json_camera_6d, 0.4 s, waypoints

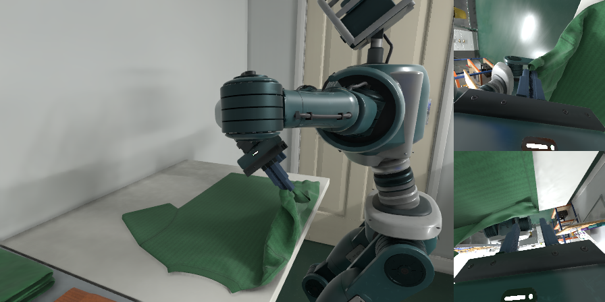R 214 28 1193, 65 75 -15, 45 -22 87, 42. L 140 85 705, 60 79 -11, -67 57 48, 4. Base. Camera 1226, -1 -97 -24
{"right": {"position": [0.214, 0.028, 1.193], "rotation": [-0.613, 0.629, 0.478, 0.450, -0.219, 0.866], "gripper": 0.042}, "left": {"position": [0.140, 0.085, 0.705], "rotation": [-0.442, 0.216, -0.871, -0.669, 0.567, 0.480], "gripper": 0.004}, "base": [0.000, 0.000, 0.000]}

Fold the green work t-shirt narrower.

{"right": {"position": [0.214, 0.028, 1.193], "rotation": [-0.613, 0.629, 0.478, 0.450, -0.219, 0.865], "gripper": 0.042}, "left": {"position": [0.099, 0.095, 0.728], "rotation": [-0.443, 0.215, -0.870, -0.673, 0.561, 0.482], "gripper": 0.006}, "base": [0.000, 0.000, 0.000]}
